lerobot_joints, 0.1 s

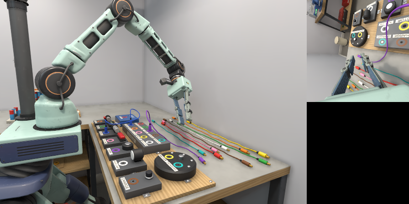R joints -15 37 -8 96 -37 75 8, 479 -108 126, -24 -69 -68, -41 71 -57, 26. Torso joints 303. Base. Camera 86 -690 309, 40 90 -17, 92 -40 1
{"j1.pos": -15.0, "j2.pos": 37.3, "j3.pos": -7.6, "j4.pos": 96.2, "j5.pos": -37.4, "j6.pos": 75.3, "j7.pos": 7.9, "grip.pos": 19, "t1.pos": 302.6, "forward.pos": 0.0, "left.pos": 0.0, "turn_left.pos": 0.0}

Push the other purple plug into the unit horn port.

{"j1.pos": -10.9, "j2.pos": 36.5, "j3.pos": -5.0, "j4.pos": 98.7, "j5.pos": -43.0, "j6.pos": 72.3, "j7.pos": -12.4, "grip.pos": 19, "t1.pos": 302.5, "forward.pos": 0.0, "left.pos": 0.0, "turn_left.pos": 0.0}
